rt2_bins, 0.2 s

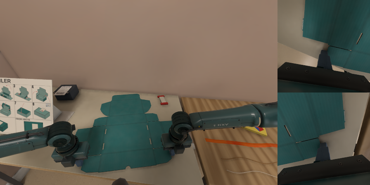R 340 -200 12, 0 -2 -100, -4 -100 2, 0. L 355 206 12, 1 2 -100, -3 -100 -2, 0. Base. Camera 115 -13 526, 81 -12 -58, -14 -99 0

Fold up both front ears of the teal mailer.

0 128 129 134 128 128 128 255 128 127 134 128 128 128 243 128 128 128
